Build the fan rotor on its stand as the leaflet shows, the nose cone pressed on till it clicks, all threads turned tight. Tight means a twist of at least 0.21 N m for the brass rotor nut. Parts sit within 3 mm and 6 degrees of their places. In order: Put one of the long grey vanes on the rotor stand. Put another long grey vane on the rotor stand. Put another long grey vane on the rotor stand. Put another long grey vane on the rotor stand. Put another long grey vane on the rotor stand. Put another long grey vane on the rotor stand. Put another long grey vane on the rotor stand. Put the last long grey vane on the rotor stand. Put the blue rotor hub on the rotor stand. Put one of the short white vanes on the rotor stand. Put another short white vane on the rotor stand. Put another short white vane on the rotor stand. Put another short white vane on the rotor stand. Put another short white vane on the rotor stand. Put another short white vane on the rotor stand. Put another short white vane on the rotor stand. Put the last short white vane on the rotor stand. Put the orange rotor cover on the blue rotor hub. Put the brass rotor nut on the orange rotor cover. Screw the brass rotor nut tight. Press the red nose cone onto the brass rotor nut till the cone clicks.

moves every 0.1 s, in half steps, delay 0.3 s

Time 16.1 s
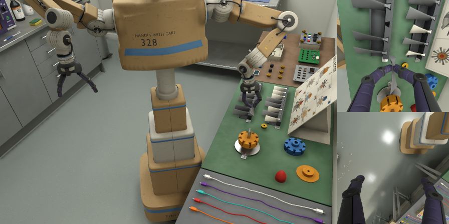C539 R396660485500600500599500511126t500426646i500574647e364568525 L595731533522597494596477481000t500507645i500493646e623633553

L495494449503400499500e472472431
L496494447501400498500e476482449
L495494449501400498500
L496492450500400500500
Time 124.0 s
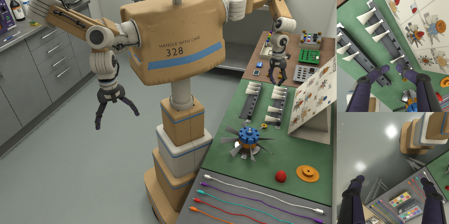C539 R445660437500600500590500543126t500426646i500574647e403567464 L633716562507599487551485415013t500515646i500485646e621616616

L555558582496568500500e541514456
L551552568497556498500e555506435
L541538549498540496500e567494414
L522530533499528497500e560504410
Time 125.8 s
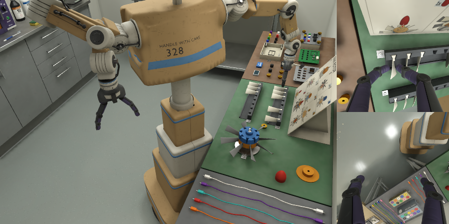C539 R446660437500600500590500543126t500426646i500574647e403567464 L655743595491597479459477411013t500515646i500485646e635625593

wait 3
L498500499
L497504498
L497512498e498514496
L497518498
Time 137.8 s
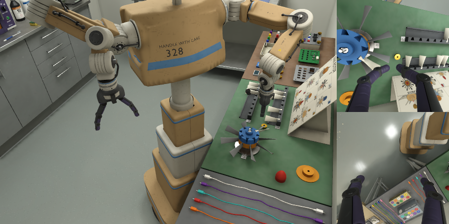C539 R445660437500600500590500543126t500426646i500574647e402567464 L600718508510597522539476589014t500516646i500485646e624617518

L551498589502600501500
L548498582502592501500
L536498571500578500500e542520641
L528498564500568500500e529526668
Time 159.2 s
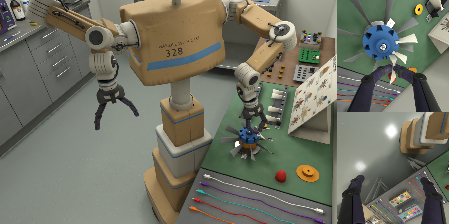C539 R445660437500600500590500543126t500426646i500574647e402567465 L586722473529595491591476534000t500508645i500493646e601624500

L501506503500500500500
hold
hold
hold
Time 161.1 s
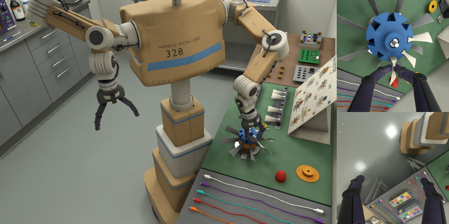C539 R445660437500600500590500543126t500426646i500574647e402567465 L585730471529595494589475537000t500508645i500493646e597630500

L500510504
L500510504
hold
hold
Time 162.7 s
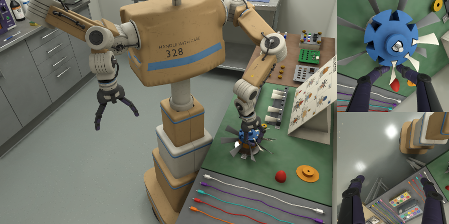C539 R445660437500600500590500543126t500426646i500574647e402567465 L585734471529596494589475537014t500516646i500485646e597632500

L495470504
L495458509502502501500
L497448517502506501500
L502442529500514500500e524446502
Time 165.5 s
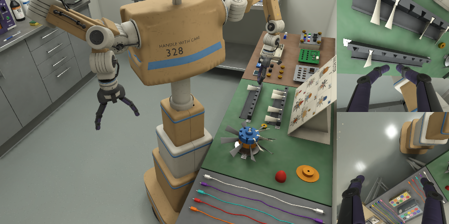C539 R445660437500600500590500543126t500426646i500574647e403567464 L616729587479596480488477403014t500515646i500485646e617609619

L501522526501514498500e556504430
L499530527502516501500e553524427
L500538528500514500500
L494540522500512500500
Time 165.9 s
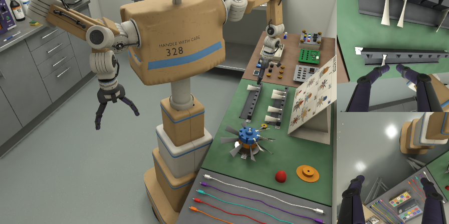C539 R445660437500600500590500543126t500426646i500574647e403567464 L618736596477596484472478407014t500515646i500485646e628612608

L491536508
L493530501499502497500
L492522498
L492514498e499518493
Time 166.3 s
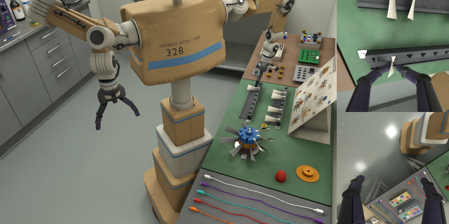C539 R446660437500600500590500543126t500426646i500574647e403567464 L617744600474596486464477409014t500515646i500485646e634620598

L496508500e498510499
L497504501e498504503
hold
hold
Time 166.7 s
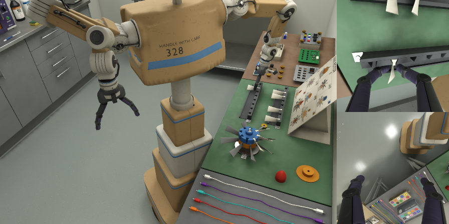C539 R446660437500600500590500543126t500426646i500574647e403567464 L616749600475596486464478410014t500515646i500485646e634628593

hold
hold
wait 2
L496496500
hold
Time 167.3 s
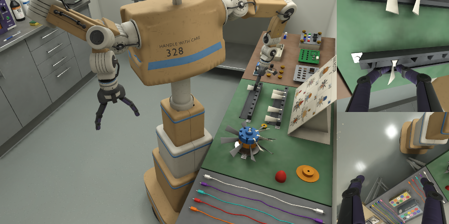C539 R446660437500600500590500543126t500426646i500574647e403567464 L616749600476596486464478410014t500515646i500485646e634628594

hold
Li500501500
Lt500496500i500504500
hold
Lt500496500i500504500
Lt500496500i500505500
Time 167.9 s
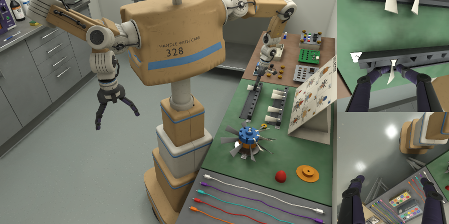C539 R446660437500600500590500543126t500426646i500574647e403567464 L616749599476596486464478410013t500515646i500485646e634627594

Lt500496500
Lt500496500i500505500
Lt500496498i500508497
Lt500487493i500521488
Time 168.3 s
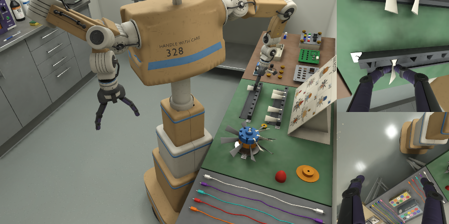C539 R446660437500600500590500543126t500426646i500574647e403567464 L616749600476596486464478410003t500510646i500490647e634627594

Lt500479487i500532479
Lt500477486i500533477
L499496502i500533478
L499492502t500478487
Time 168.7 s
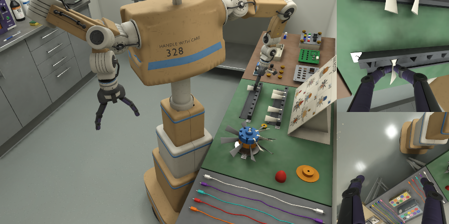C539 R446660437500600500590500543126t500426646i500574647e403567464 L616749600475596486464478410000t500508645i500493646e634627594

L497482501
L497472501
L498460499
L497450494500498500500
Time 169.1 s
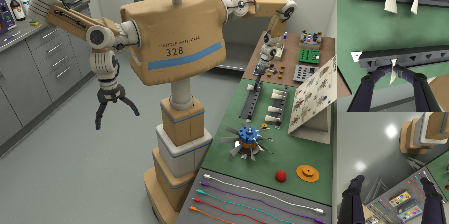C539 R446660437500600500590500543126t500426646i500574647e403567464 L616748599475596486464478410000t500507645i500493646e634627594

Re500498500 L492442482499492502500e490438526
L487438465499488502500e489436519
L483436449500482500500
L480436429500476500500
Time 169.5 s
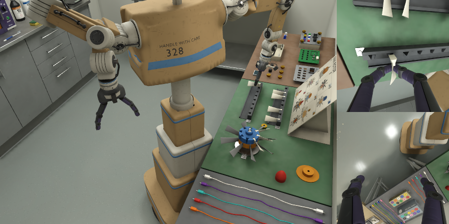C539 R446660437500600500590500543126t500426646i500574647e403567464 L616740598476596486465478409000t500507645i500493646e633618600

L479438412499470502500
L477442399499466502500
L479448387499462502500
L481456383499460502500
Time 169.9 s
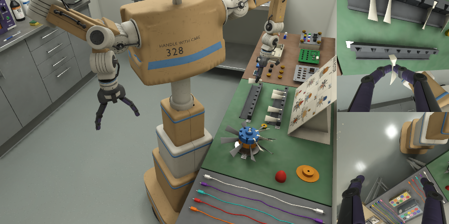C539 R446660437500600500590500543126t500426646i500574647e403567464 L612725583479596482482478404000t500507645i500493646e629602605

L484466383497460501500
L483476380497460501500
L478486380499460502500
L472492379499458502500
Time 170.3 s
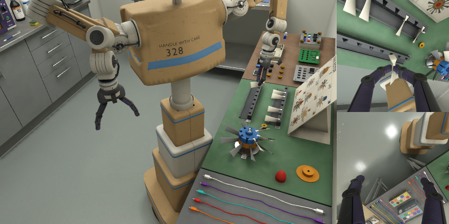C539 R445660437500600500590500543126t500426646i500574647e403567464 L609716561484596477507478403000t500507645i500493646e628600605

L463496378500456500500
L456498383500458500500
L446498384500456500500e514608340
L439498392500456500500e491580304
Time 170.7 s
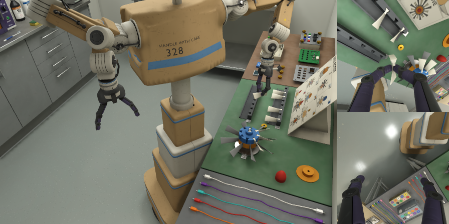C539 R446660437500600500590500543126t500426646i500574647e403567464 L604714534491596472535477409000t500507645i500493646e635614596

L433498391501458498500e470542276
L431498394501458498500e443498272
L433500395501456498500e419466291
L435504399501458498500e403448326
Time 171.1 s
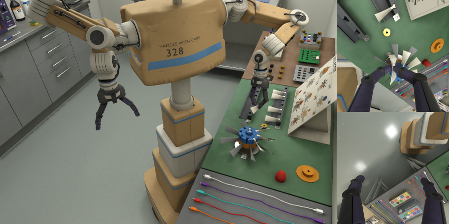C539 R446660437500600500590500543126t500426646i500574647e403567464 L591714505500595470565477427000t500507645i500493646e637637551

L442512407501462498500e404452365
L455520422500468500500e413470410
L468528438499474502500e432494445
L479534456499482502500e452514471
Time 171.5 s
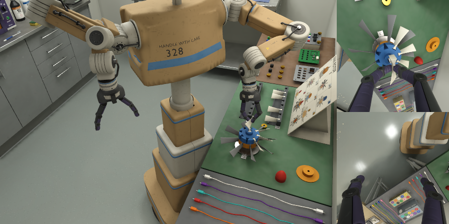C539 R445660436500600500590500543126t500426646i500574647e402567464 L578715483511595472583476450000t500507645i500493646e618628514

L488536477499490502500
L494532490497494501500
L498522499
L501514503
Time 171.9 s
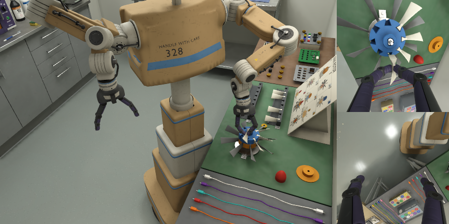C539 R445660437500600500590500543126t500426646i500574647e402567465 L574722472514595474589476462000t500507645i500493646e609628506

L500506504
hold
hold
hold
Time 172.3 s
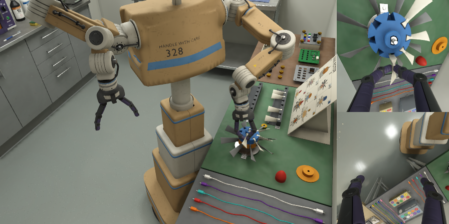C539 R445660437500600500590500543126t500426646i500574647e402567464 L573727471515595473590476464000t500507645i500493646e606632505

hold
hold
L504498505
hold
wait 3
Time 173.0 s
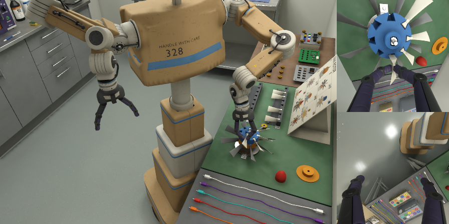C539 R445660437500600500590500543126t500426646i500574647e402567464 L573727472515595473590476464000t500507645i500493646e607632506

L501496503
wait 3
L499498502501502498500
L499500497503504495500
L499500497503504495500
L500500500
L501502503
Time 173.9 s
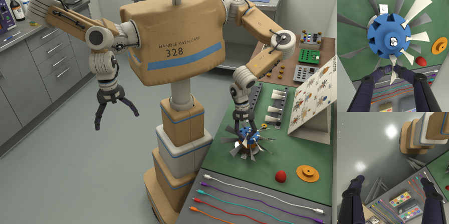C539 R445660437500600500590500543126t500426646i500574647e402567464 L573727472515595473590476463000t500507645i500493646e606632506

L502506504
L502508504
L502508505
L500508504
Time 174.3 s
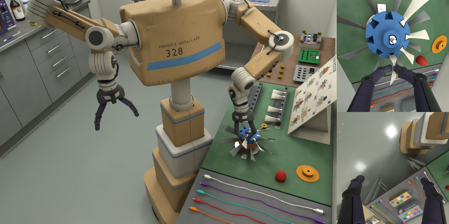C539 R445660437500600500590500543126t500426646i500574647e402567464 L573728471517595474588474461000t500507645i500493646e605633505

L501510503
L502510504
L502508504
L501508503
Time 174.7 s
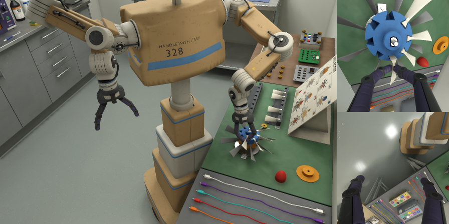C539 R445660437500600500590500543126t500426646i500574647e402567464 L573730471517595474588474461000t500507645i500493646e604634505

L500510504
L501510503
L501506503
hold
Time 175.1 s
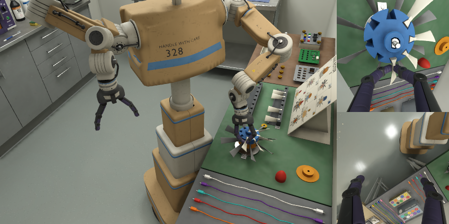C539 R445660437500600500590500543126t500426646i500574647e402567464 L574732471517595474588474461000t500507645i500493646e604636505

hold
Lt500484492i500525486
Lt500495498i500508497
Lt500501500i500499500
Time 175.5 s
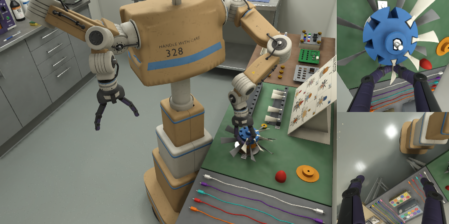C539 R445660437500600500590500543126t500426646i500574647e402567464 L573734471517595474588474461000t500507645i500493646e604637506

Lt500503500i500497500
Lt500504500i500496500
hold
Li500497500
